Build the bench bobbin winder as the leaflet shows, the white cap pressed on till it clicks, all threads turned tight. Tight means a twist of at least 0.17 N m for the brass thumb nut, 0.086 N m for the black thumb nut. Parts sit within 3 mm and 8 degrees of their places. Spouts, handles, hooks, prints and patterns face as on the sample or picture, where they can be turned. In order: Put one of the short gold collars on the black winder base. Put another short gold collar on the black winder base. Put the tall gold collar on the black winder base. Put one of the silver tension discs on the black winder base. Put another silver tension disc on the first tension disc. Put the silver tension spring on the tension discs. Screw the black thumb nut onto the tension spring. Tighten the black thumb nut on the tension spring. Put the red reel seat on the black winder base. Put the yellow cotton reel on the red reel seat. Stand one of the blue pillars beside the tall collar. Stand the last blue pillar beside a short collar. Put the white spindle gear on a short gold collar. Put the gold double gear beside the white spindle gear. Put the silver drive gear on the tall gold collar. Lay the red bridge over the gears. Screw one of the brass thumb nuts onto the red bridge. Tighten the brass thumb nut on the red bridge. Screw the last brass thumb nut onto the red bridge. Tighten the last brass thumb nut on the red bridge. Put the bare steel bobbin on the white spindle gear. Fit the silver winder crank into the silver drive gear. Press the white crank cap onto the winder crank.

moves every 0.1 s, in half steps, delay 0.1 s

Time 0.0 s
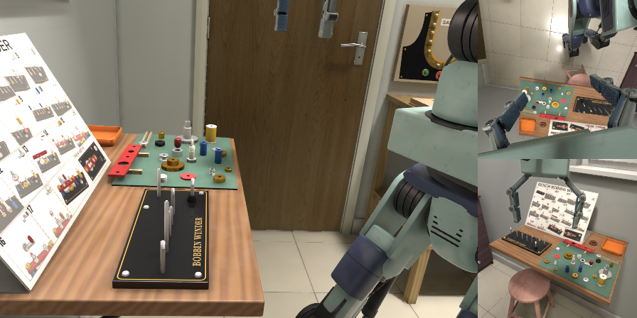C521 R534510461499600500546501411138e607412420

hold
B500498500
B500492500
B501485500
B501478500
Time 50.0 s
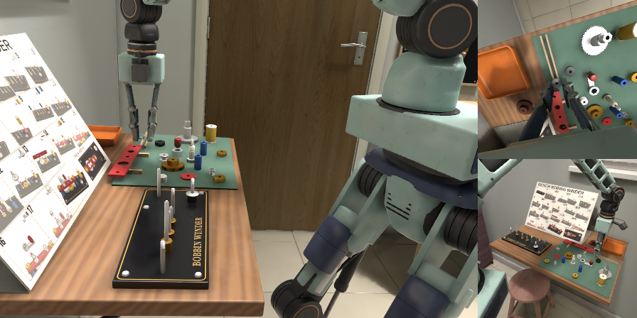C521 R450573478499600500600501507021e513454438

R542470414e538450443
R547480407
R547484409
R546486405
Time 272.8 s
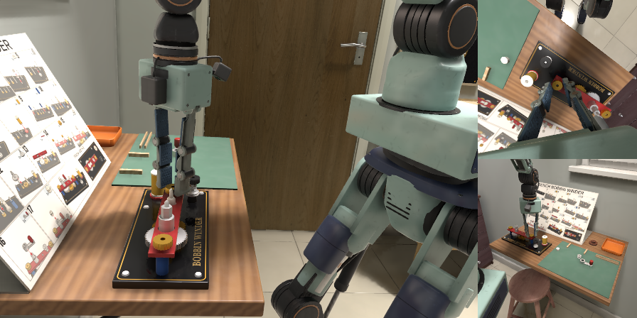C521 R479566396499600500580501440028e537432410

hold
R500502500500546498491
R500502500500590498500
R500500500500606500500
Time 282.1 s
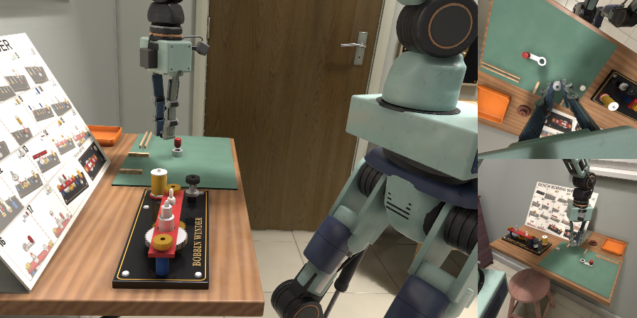C521 R466561452499600500574501432019e531433436

R520484396500464498500
R520488396500464498500
R520490396500464500500
R518490396500464500500
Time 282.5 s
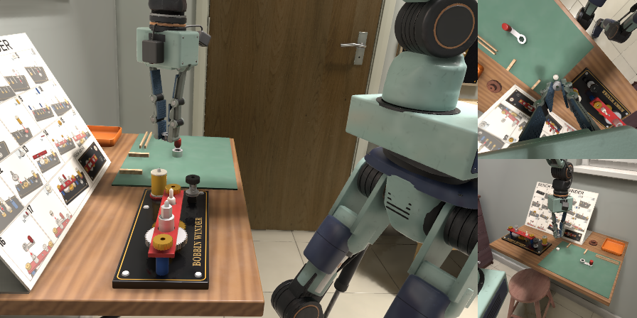C521 R471557429499600500589501455019e537428428

R518492398500466498500
R518492396498466498500
R518496398498466500500
R520504404500468500500
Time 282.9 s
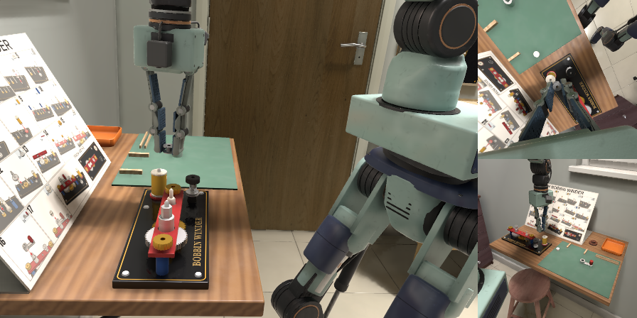C521 R475555406499600500598501481019e540427421

R516516419498472500500
R511524441498476500500
R506524468498484500500
R501520485498492500500
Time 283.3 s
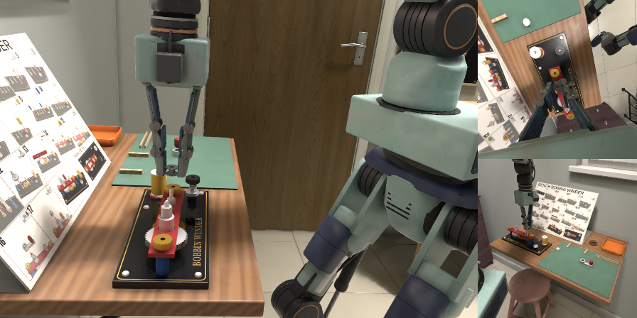C521 R479557389499600500600501502019e540429415

R501512496500496500500
hold
hold
R498500502
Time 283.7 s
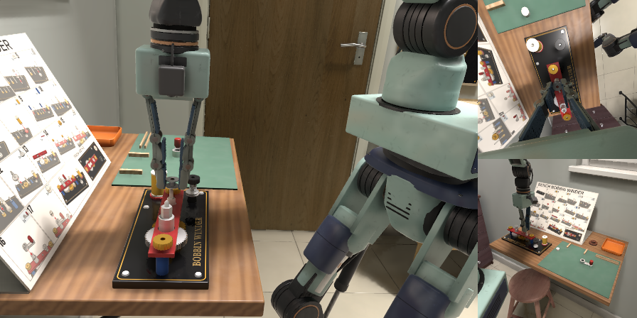C521 R479560387499600500600501507019e538430414

hold
hold
hold
R498500500
hold
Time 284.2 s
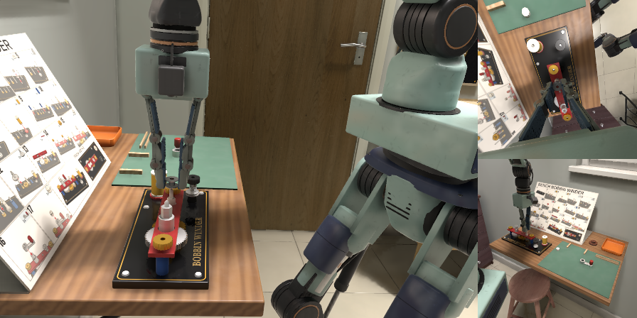C521 R479560387499600500600501507019e538430414

hold
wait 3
R502504500
R502508500
R500510500
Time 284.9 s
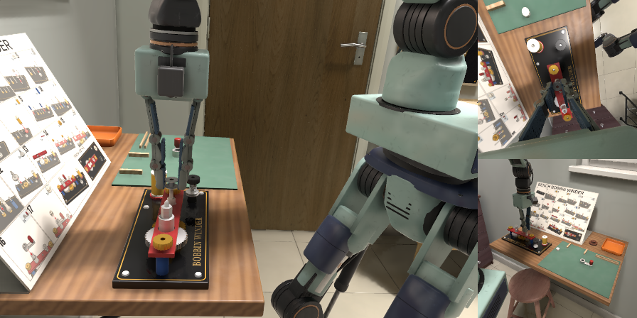C521 R479561387499600500600501507019e538430414

R498510500e496506491
R500508500
hold
hold
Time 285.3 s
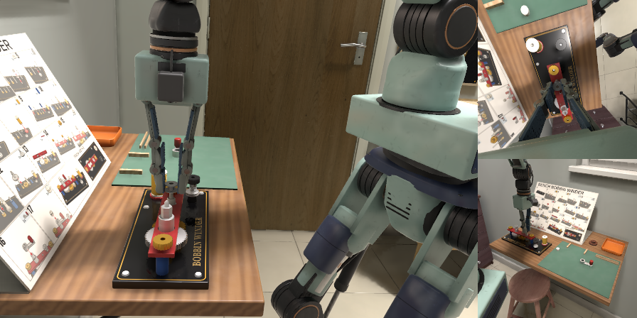C521 R479562387499600500600501507019e537431413

R500510500500502498490
R500518500
R500524500
R502524500
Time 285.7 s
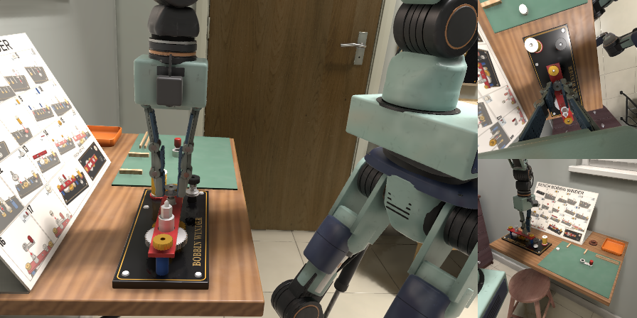C521 R479564387500600499600500506018e536432413

R502518500
hold
R500508500
R500502500
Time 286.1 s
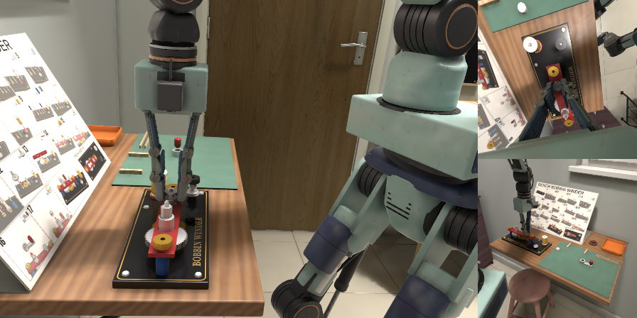C521 R479565387499600499600501506018e535433412

hold
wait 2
R502502500500500500517
hold
hold
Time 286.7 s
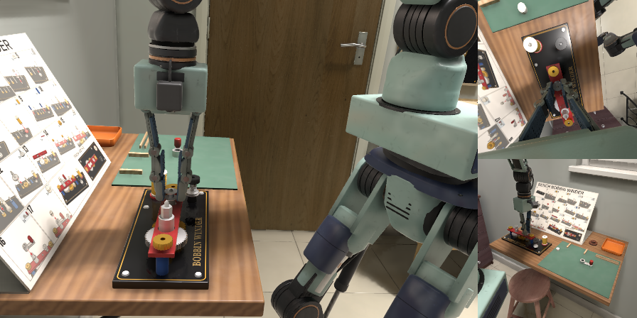C521 R479565387499600499600501506019e535432412

hold
R500496500
R498486500
R498472502
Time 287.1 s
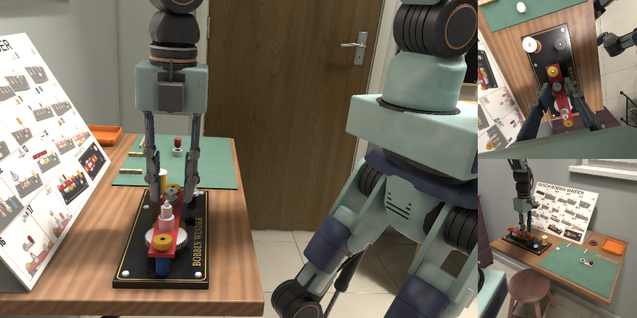C521 R479565387500600499600500506035e536432412

R499460515
R499458535500498500500
R495470566
R492484593500498500500
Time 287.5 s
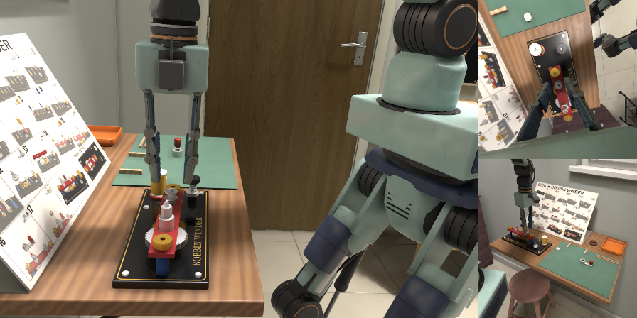C521 R479558391499600499600501507035e539428416

R491496608
R489504608500498500500
R491510608
R491510610502498500500
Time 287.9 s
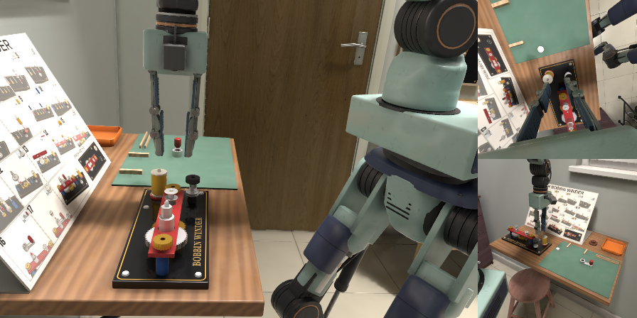C521 R477556413499600499600501508035e540426426

R490510612502498500500
R490510612502498500500
R489510610500498500500
R491510608500498500500
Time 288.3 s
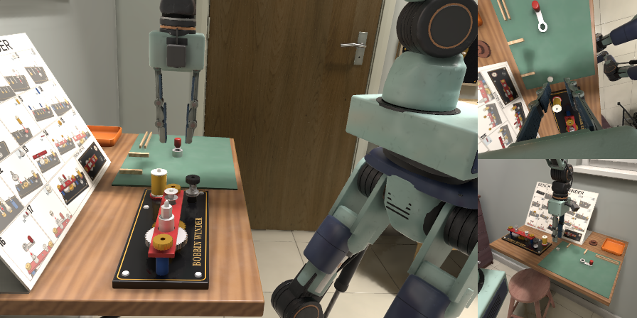C521 R474558437499600500600501509035e538427436

R491516608502498500500
R490520602
R492528583500498500500
R496534562500498502500
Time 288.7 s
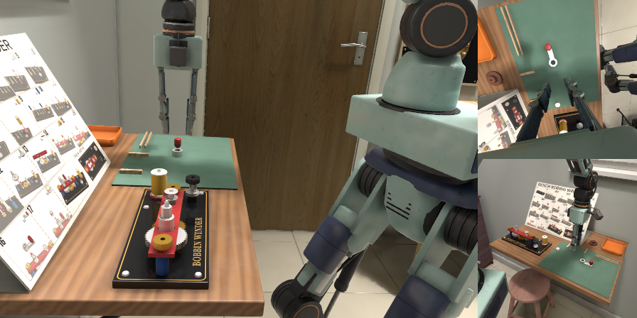C521 R472562461500600500599500511035e534431447

R497532535
R498522513
R498512502
hold
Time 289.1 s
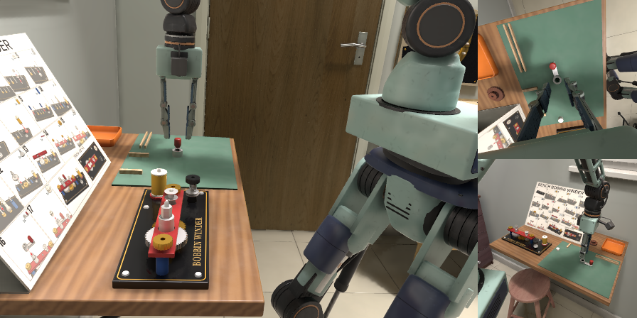C521 R471568470499600499599501512035e531435453

hold
hold
hold
R500518500500498500500
R502536500500496500500
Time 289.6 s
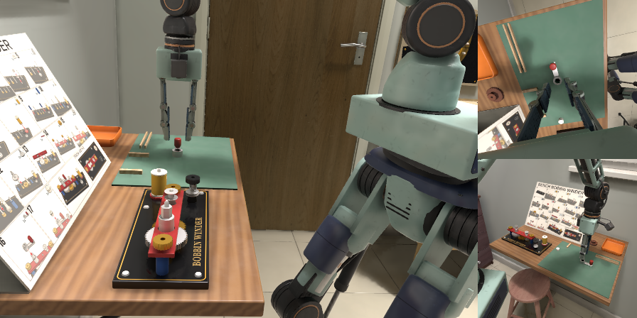C521 R471569470499600500599501512035e531435453

R502542500
R500534500e479518496
R500524500e485514495
R500514498e492508500
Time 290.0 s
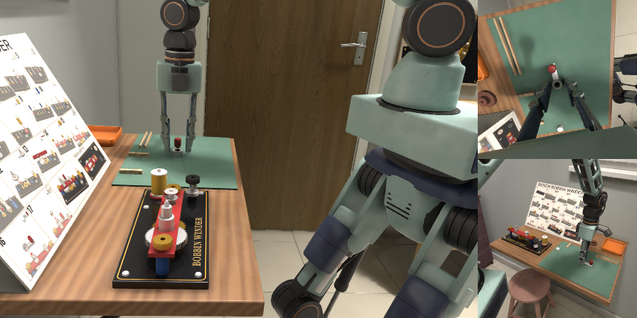C521 R471576470499600500599501514035e526439453

R500506500e496504501
R500502500e498502500
Re500502500
hold
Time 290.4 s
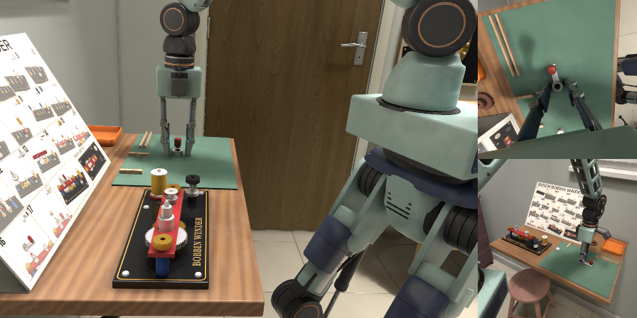C521 R471578470499600500599501513035e525441453

hold
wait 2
R502500498
hold
R500500500
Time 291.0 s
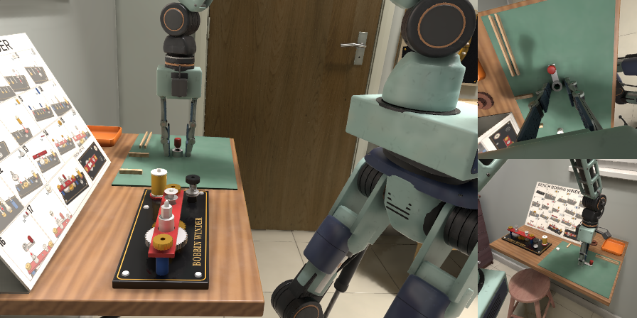C521 R471578469499600500599501513035e526441453

hold
hold
R500500500500500500482
hold
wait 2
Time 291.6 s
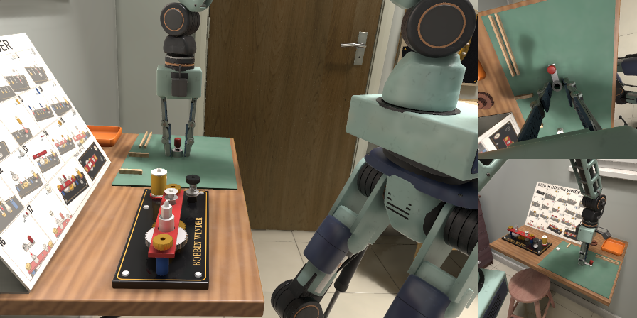C521 R471578469499600500599501513025e526441453

hold
hold
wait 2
R500488498
R501474494
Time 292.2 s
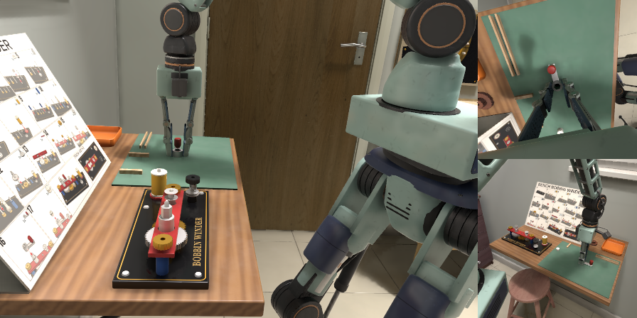C521 R471578469499600500599501513024e526441453

R503458473
R504452448500502498500
R505454424
R508462409500502500500
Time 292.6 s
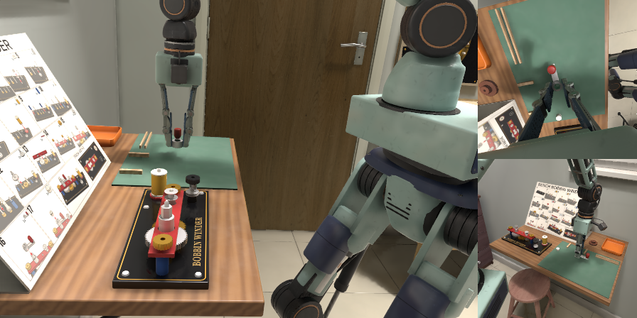C521 R472569462499600500599501513024e530435449

R509470402500502500500
R508476398
R506480399500502498500
R507478401
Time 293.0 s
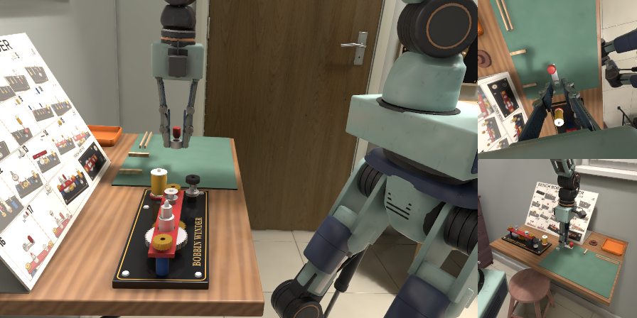C521 R474563440499600500599501511024e535430438

R509478400500502500500
R509478400
R508478398500502500500
R507478401
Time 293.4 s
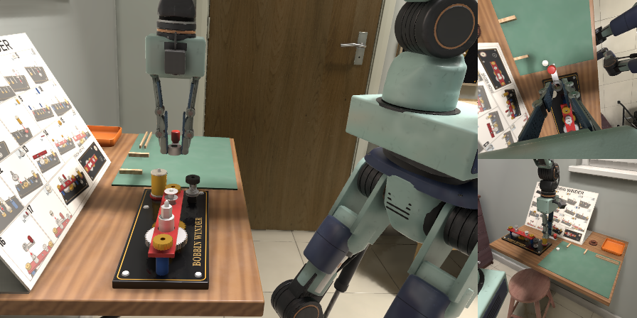C521 R476558418499600501600501510024e539427428

R507478401498502500500
R509480400
R507480401
R507480401500502498500
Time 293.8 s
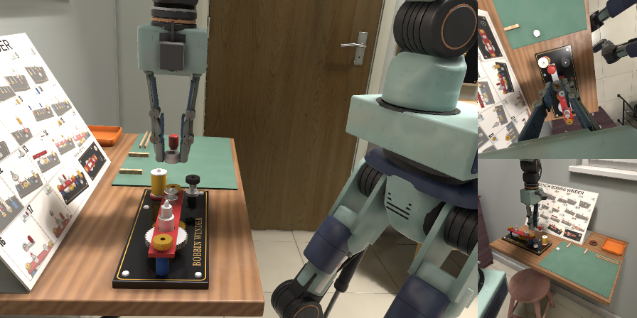C521 R478553395499600500600501509024e541427419

R507486403
R507492405498502500500
R507506421
R505516442
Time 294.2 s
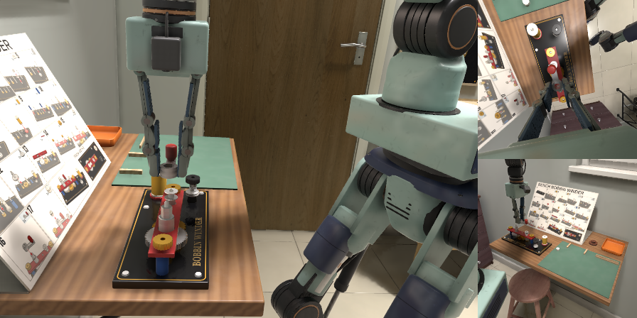C521 R480551374500600500600500507024e542429411

R502522467500502500500
R500518488
R500510498
hold
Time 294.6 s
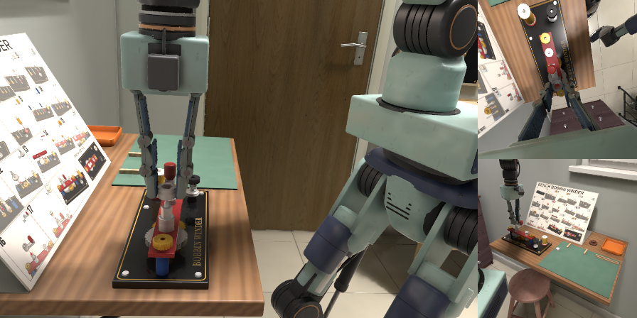C521 R480555368500600500600500506024e540432406

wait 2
R500500502
R500502502
R500506500
R500510500
R500510500
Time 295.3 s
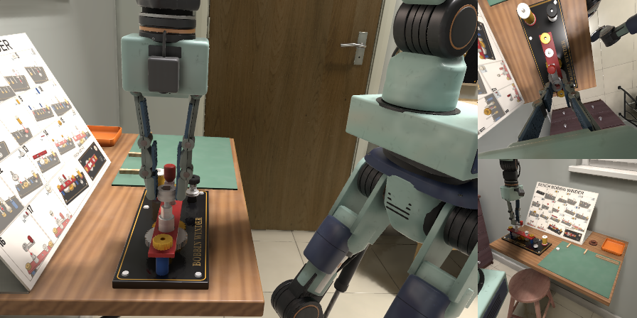C521 R480556368500600500600500506024e539432406

R500510500
R500510500
R500510500
R500510500
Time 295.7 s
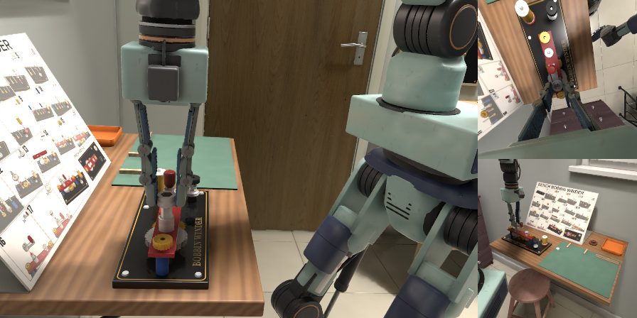C521 R480558368500600500600500506024e538433405

R500510500
R500510500
R502510500
R502510500
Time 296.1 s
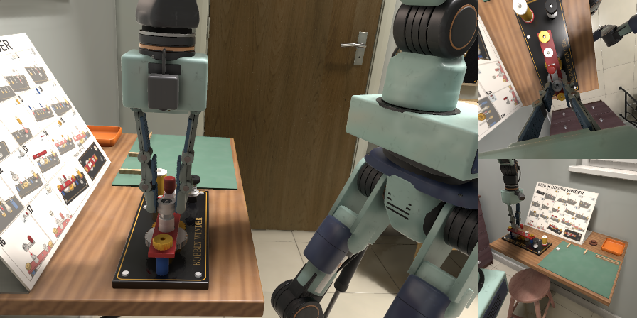C521 R480560368500600500600500506024e537434405

R500508500
hold
R500502500
hold
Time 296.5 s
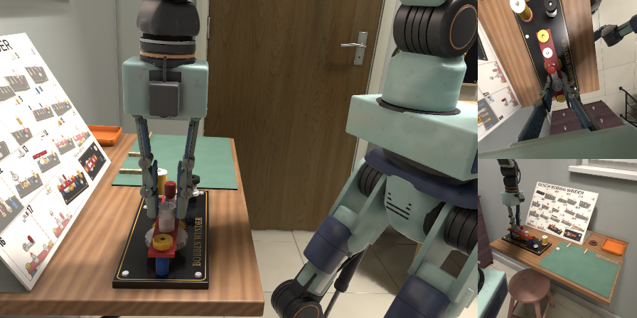C521 R480562368500600500600500506024e537435404

hold
R500500500500500500510
R500500500500500500507
hold
hold
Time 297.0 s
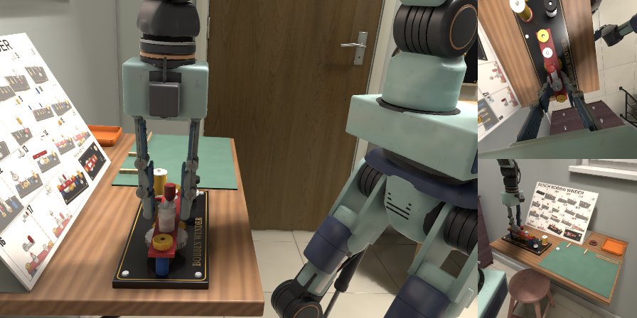C521 R480562368500600500600500506032e536435404

R500498500
R500488500e510494498
R500474500e515488501
R498458502e518482509
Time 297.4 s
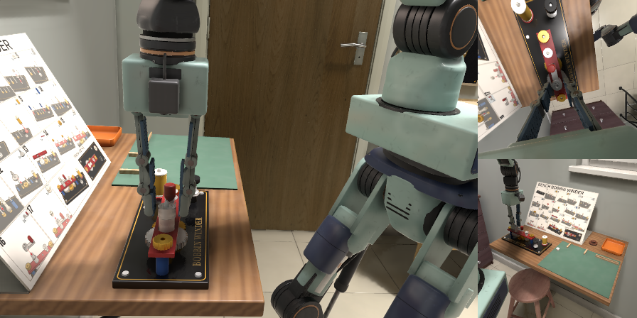C521 R480561368500600500600500506031e537434404

R496450511
R495460534
R491474559
R486490582
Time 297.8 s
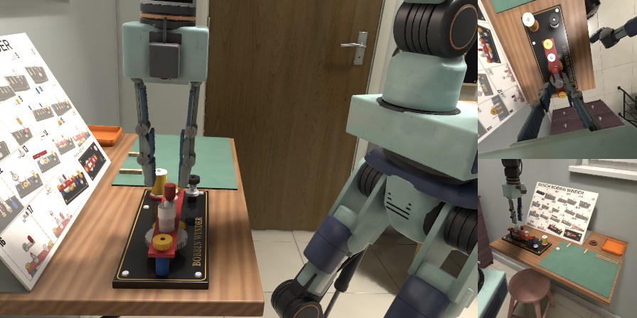C521 R479552373500600500600500506031e541430408

R483504597
R481514600
R484518601
R483518599
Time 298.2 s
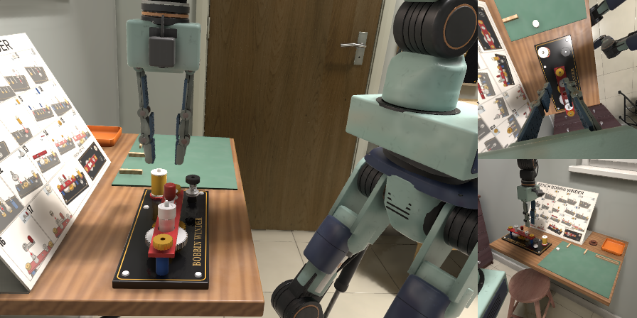C521 R475553394500600500600500506031e541428416

R481518600
R483524599500500500500
R484528595
R486538591
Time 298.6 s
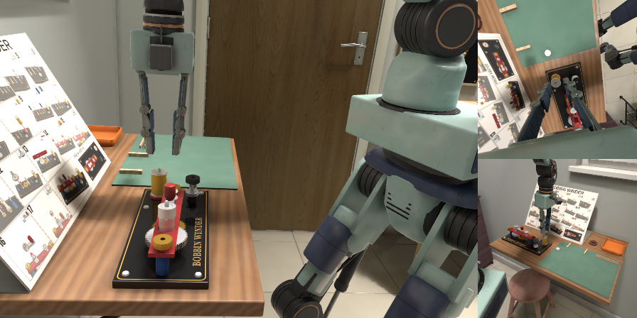C521 R471557416500600499600500506031e537428425

R485548576
R491556555
R494552532
R498538513
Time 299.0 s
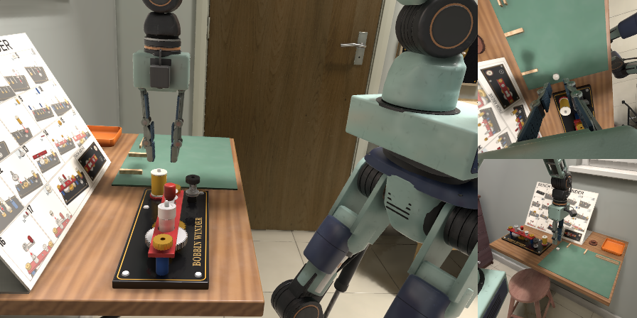C521 R469568431500600499600500506031e530434433

R499524506
R498510502
R500502500
hold
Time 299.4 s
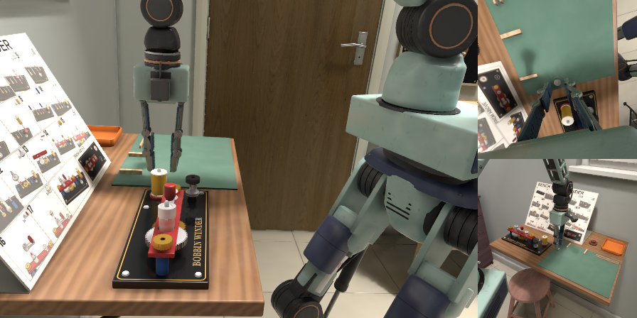C521 R468573432500600500600500506031e527437433

hold
R500516500
R500530500
R500530500
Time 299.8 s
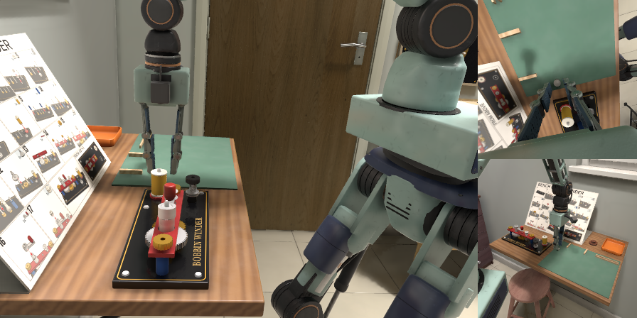C521 R469575432500600500600500506031e526437433

R500518500
R500510500
hold
hold
